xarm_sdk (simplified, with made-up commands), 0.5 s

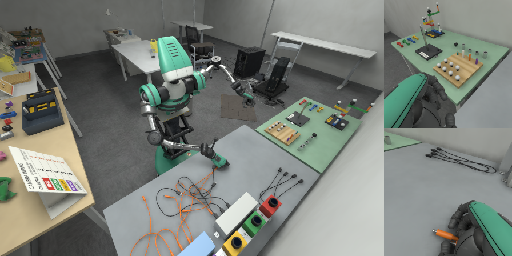R 607 54 779, -12 48 -87, 97 23 -1, 12, tips 17 28 107, 18 66 108, 7 44 74, -10 40 66, -21 39 59. L 440 470 990, 44 -20 -88, -42 -91 0, 14, tips 17 -27 107, 17 -68 108, 6 -43 74, -10 -40 66, -21 -39 59. Base. Camera 1018 -560 1748, -58 45 -68, 60 80 2
right.set_servo_cartesian([606.9, 54.5, 778.6, -179.6, -29.4, 103.1])
right.set_gripper_position(108)
right.move_thumb(17.4, 27.9, 106.8)
right.move_index(17.6, 66.2, 108.1)
right.move_middle(6.6, 43.8, 74.5)
right.move_ring(-9.7, 40.3, 66.3)
right.move_little(-21.4, 39.2, 59.3)
left.set_servo_cartesian([440.2, 470.4, 990.3, -179.7, -28.9, -25.1])
left.set_gripper_position(120)
left.move_thumb(16.7, -27.0, 106.5)
left.move_index(17.3, -67.9, 108.2)
left.move_middle(6.0, -43.2, 73.8)
left.move_ring(-9.8, -40.0, 66.5)
left.move_little(-21.5, -39.4, 59.0)
base.move(0.0, 0.0, 0.0)

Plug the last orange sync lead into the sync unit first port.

right.set_servo_cartesian([606.9, 54.7, 777.2, -179.6, -29.4, 103.1])
right.move_index(17.6, 66.3, 108.2)
right.move_middle(6.6, 43.8, 74.6)
right.move_ring(-9.7, 40.4, 66.4)
right.move_little(-21.2, 39.2, 59.1)
left.set_servo_cartesian([440.1, 470.3, 990.4, -179.7, -28.9, -25.1])
left.set_gripper_position(119)
left.move_thumb(16.8, -27.1, 106.5)
left.move_index(17.1, -68.1, 108.2)
left.move_middle(6.0, -43.2, 74.0)
left.move_ring(-9.8, -39.9, 66.4)
left.move_little(-21.5, -39.4, 58.8)
base.move(-0.1, 0.2, 0.0)
